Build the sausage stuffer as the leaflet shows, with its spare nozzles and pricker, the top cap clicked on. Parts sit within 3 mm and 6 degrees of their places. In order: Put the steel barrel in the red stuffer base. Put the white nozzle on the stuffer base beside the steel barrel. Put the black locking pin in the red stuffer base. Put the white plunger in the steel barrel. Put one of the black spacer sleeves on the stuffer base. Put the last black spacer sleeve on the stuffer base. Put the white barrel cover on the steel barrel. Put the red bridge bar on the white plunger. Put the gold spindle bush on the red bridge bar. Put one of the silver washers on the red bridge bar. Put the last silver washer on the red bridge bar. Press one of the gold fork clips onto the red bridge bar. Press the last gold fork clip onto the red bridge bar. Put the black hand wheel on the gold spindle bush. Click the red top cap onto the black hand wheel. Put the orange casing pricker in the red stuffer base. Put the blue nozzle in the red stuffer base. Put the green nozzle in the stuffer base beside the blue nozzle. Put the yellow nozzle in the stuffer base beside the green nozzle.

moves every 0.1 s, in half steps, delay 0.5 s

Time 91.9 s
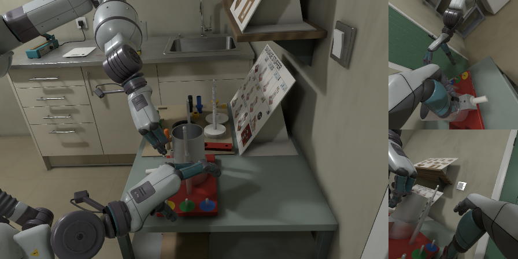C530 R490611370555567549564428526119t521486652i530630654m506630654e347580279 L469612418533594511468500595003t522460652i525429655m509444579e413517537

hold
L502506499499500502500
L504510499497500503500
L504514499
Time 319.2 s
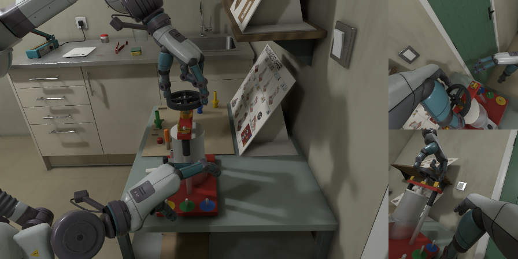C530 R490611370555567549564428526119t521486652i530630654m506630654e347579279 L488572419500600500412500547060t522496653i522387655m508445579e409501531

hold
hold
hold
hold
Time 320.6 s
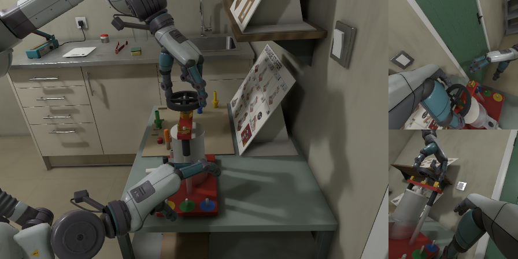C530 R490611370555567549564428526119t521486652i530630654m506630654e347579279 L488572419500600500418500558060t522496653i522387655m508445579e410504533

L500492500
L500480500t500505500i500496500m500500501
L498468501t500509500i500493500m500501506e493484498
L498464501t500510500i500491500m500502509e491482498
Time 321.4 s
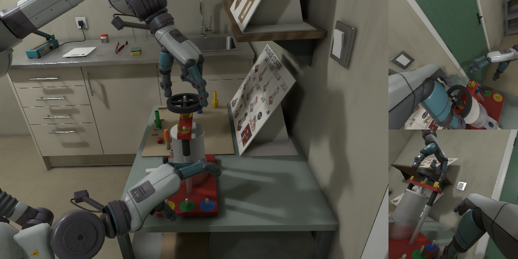C530 R490611370555567549564428526119t521486652i530630654m506630654e347579279 L488570419500600500418500558070t522503653i522381655m508445581e409503533

hold
hold
hold
L501474502500502500500t500497500i500503500
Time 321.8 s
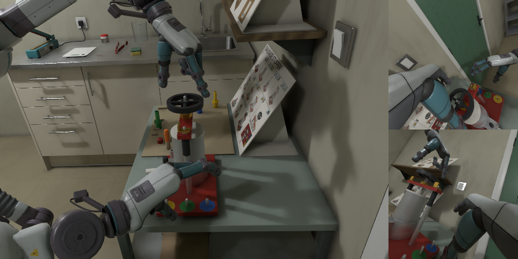C530 R490611370555567549564428526119t521486652i530630654m506630654e347579279 L487566419500600500418500558078t522510653i522376655m508446591e408501533

L499446502500506500500t500493500i500507500
L494418508500516500500t500490500i500509500e488486510
L490414516500524500500t500490500i500507499e488492516
L489428520500528500500t500490500i500507499e492502521
L490454522500526500500t499489500i499508500
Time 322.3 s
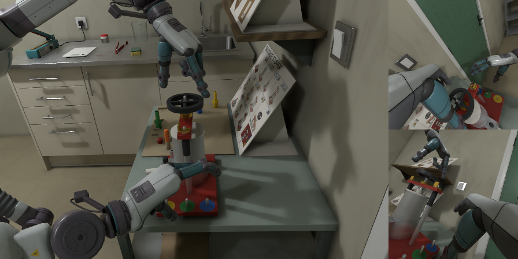C530 R490611370555567549564428526119t521486652i530630654m506630654e347579279 L487566419500600500418500558078t522510653i522376655m508445593e408501533

L490478522500524500500t500489500i500510500
L489492524501522502500t500489500i500511500
L484504532501524502500t500490500i500510500
L479516540500528500500t500491500i500510500
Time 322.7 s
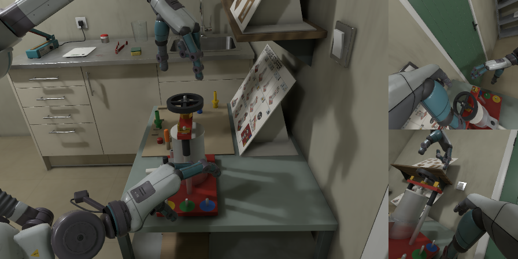C530 R490611370555567549564428526119t521486652i530630654m506630654e347580278 L486550421501600500426500567062t522498653i522387655m508445593e406499536

L472532552498532501500t500493500i500505500e492548557
L465552563499536502500t500498500i500504500e489554562
L462566570501538502500t500498500
L461574572501538502500t500497499i501507499m500500499
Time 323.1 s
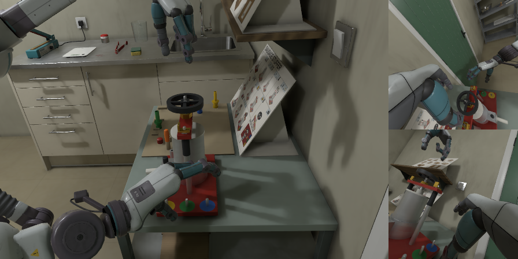C530 R490611370555567549564428526119t521486652i530630654m506630654e347579279 L483546426501600501439500579042t522485653i522399655m508445593e406504542

L463578572501536502500t500500499i500501500m500500501
L462580570501536502500t500499500e479564556
L462582568501536502500m500500501e478558551
L461586566501536502500e478560546
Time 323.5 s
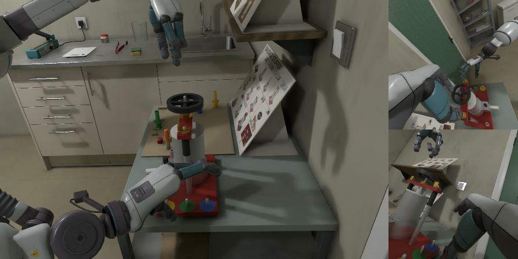C530 R490611370555567549564428526119t521486652i530630654m506630654e347579279 L477553436501600500459501591032t521478653i522406655m508445593e403515554

L464590561501538504500e484562536
L469594555501538502500e484554530
L475600547501538502500
L479602540501536502500
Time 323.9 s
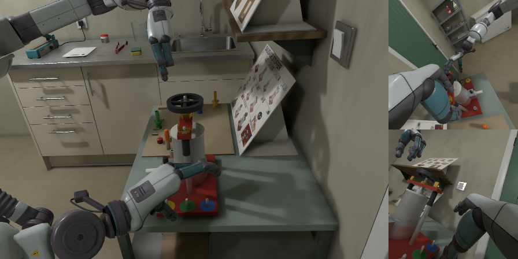C530 R490611370555567549564428527119t521486652i530630654m506630654e347580278 L469569451502600500484501599029t521477653i522408655m509446593e399528567

L482610530503534503500e504552501
L488610522502530501500e507548496
L491608513502526501500e510546491
L494606508501518502500e511548488
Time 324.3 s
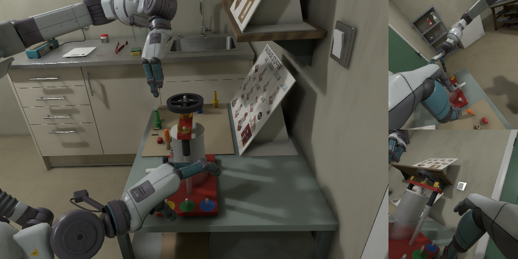C530 R490611370555567549564428527119t521486652i530630654m506630654e347579279 L462587463502600499510501599029t521476653i522408655m509446593e395540574

L497586503500510500500e505536494
L499564502e505526494
L500530500
hold
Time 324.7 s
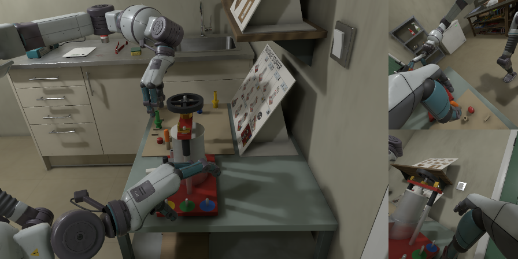C530 R490611370555567549564428526119t521486652i530630654m506630654e347580279 L459609469501600499533501594029t521476653i522408655m509446593e396551573

hold
hold
hold
L500526500t500498500i500503500
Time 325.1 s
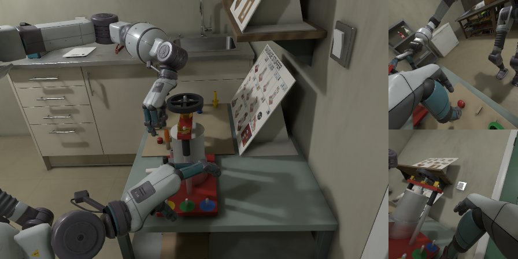C530 R490611370555567549564428526119t521486652i530630654m506630654e347579278 L458625470500600499539501592029t521476653i522408655m509446593e397557572

L500548500t500494500i501506500
L500550500t500491500i501509500
L502532499t500489500i501511500
L500516500t500489500i501511500
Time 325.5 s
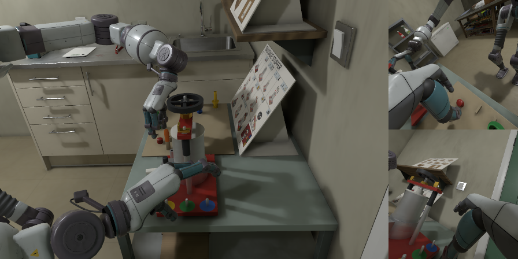C530 R490611370555567549564428526119t521486652i530630654m506630654e347579278 L458625470501600499539500592029t521476653i522408655m509446593e397557572

Lt500490500i501506500
Lt500497500i501506500
Li500504499
Lt500494498i501511497m500500497
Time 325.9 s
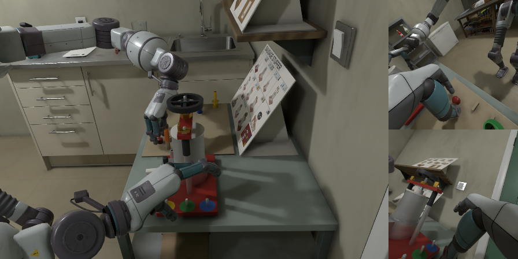C530 R490611370555567549564428527119t521486652i530630654m506630654e347580279 L458634470500600499539501592016t522468653i523416655m509446593e398561572

Lt501486495i502515495m500501496
Lt502484495i503515495
Lt503483495i503516495m500500496
Lm500500496
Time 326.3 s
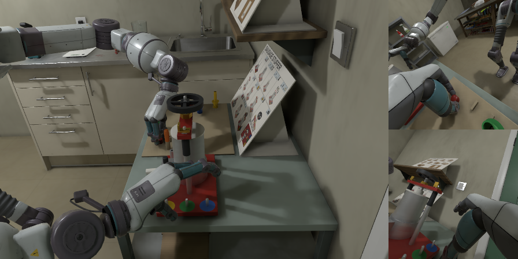C530 R490611370555567549564428526119t521486652i530630654m506630654e347579278 L458634470501600499539500592008t521462654i524423655m509446593e397562572

Lm500500496
Lm500500496
hold
L500496500m500500496
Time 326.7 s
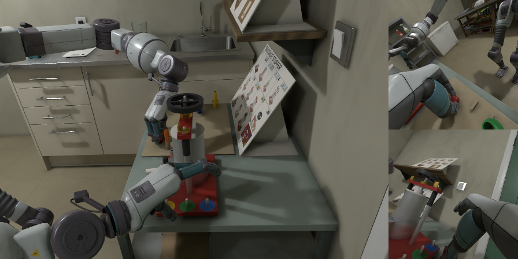C530 R490611370555567549564428526119t521486652i530630654m506630654e347579278 L458634470501600499539500592005t521461653i524425655m509446589e397562572

L500476500e502484499
L500450500m500500496e501470502
L500418500500498500500e496460507
L500400500500496500500e496458507
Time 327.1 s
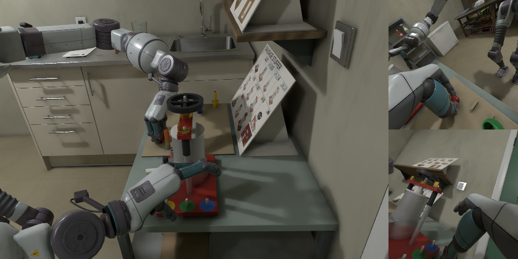C530 R490611370555567549564428526119t521486652i530630654m506630654e347579278 L458634470501600499539500592005t521461653i525425655m509446584e397562572

L501388498500494500500m500498499e494454508
L503388495500494500500e497454503
L506388492500492500500e499452498
L507390489501488502500e501452496
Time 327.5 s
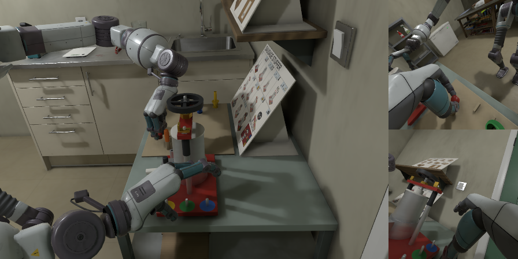C530 R490611370555567549564428526119t521486652i530630654m506630654e347579279 L458625470501600499538500592005t521461653i525425655m509446580e397557572

L508388485501486502500e502452493
L509390483500486500500e505450488
L513390475500484500500e506450484
L519394467500480500500t504483495e511448476
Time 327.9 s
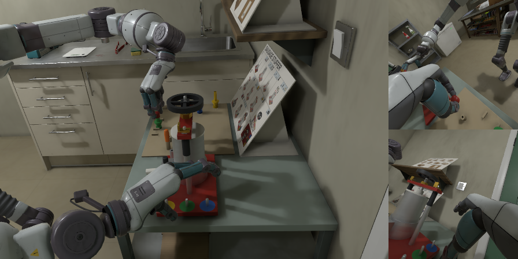C530 R490611370555567549564428526119t521486652i530630654m506630654e347579278 L459602469501600499534500594006t521461653i525425655m509444579e396547573

L527406450500476500500e519450465
L535416437500474500500e524448455
L542432423500472500500e530452445
L548450415499470498500e532454438
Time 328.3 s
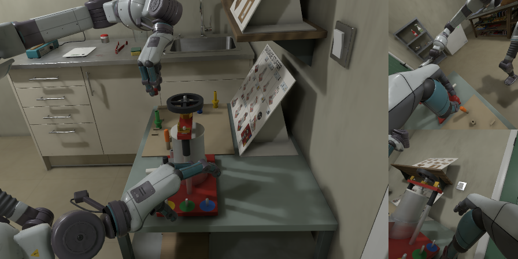C530 R490610370555567549564428526119t521486652i530630654m506630654e347579278 L461579465501600499524500597006t521461653i525425655m509444579e397537571

L552464409499468498500e534460431
L553468407499468498500e533460428
L553476405499466498500e530464426
L551480405499464496500e526460425
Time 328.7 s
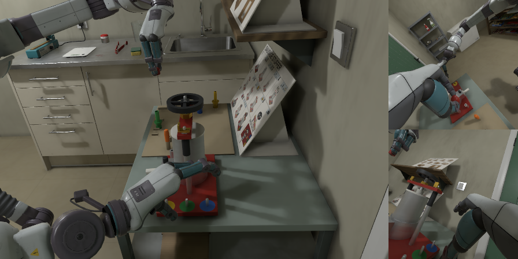C530 R490611370555567549564428526119t521486652i530630654m506630654e347579279 L468562453500600500506500600006t522461653i525425655m509444579e402526562

L546494417499462496500e517466439
L538512432499462496500e508466452
L526532455499466496500
L517550474499472498500
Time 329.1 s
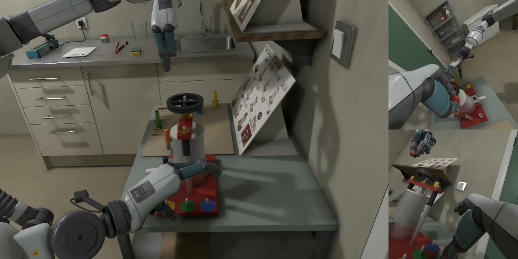C530 R490611370555567549564428526119t521486652i530630654m506630654e347579279 L478555434500600500483500599006t522461653i525425655m509444579e409518547

L509556489498484499500
L503552497
L501532502
hold
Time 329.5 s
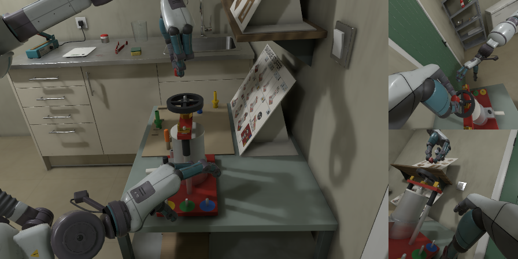C530 R490611370555567549564428526119t521486652i530630654m506630654e347580279 L486556420501600501459500591006t522461653i525425655m509444579e412511535

hold
hold
hold
hold
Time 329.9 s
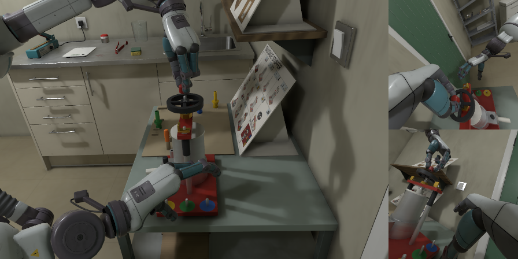C530 R490611370555567549564428527119t521486652i530630654m506630654e347579279 L488566418501600500452501588006t522461653i525425655m509444579e413514535

hold
Lt504484495
L500502500499500498500
L500506500498500494500
L501510502498500492500
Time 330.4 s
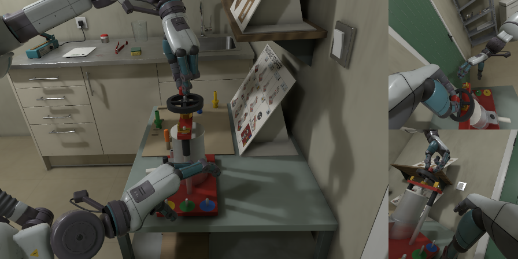C530 R490611370555567549564428526119t521486652i530630654m506630654e347579278 L488566418501600500452501588006t522461653i525425655m509444579e413514536

L501512502e495498510
L501514502e497500505
L500516500e501504502
L500516500500500500500e501504502
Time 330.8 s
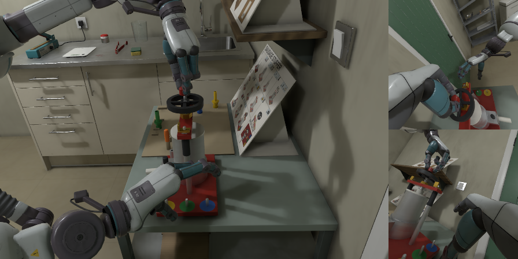C530 R490611370555567549564428526119t521486652i530630654m506630654e347579278 L488566418503600499453502588006t523461653i525425655m509444579e413514536

L500508500e501504502
Le499500502
hold
hold
